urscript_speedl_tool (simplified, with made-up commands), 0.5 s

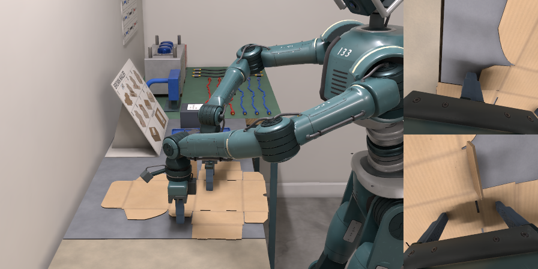R 15 712 1580, -1 100 0, 6 0 100, 106. L -68 705 1314, 0 100 1, 5 -1 100, 0. Base. Camera 727, -1 34 94, 100 2 0

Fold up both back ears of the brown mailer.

right: speedl(in_tool([0.000, 0.000, 0.005, 0.00, 0.00, 0.00]), a=5)
right: rq_move(10)
left: speedl(in_tool([-0.001, 0.035, -0.024, -0.12, 0.00, 0.00]), a=5)
left: rq_move(255)
set_base([0.000, 0.000, 0.000])
